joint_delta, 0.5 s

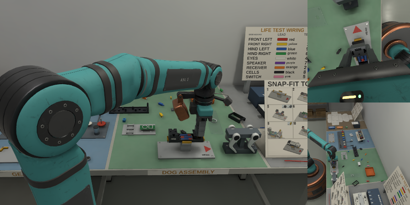R joints 25 -7 113 0 74 -132, 527 -215 104, 0 0 -100, -95 -30 0, 41. Camera -208 -238 616, 84 24 -48, 27 -96 0

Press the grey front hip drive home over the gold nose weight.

R500504514500482499490
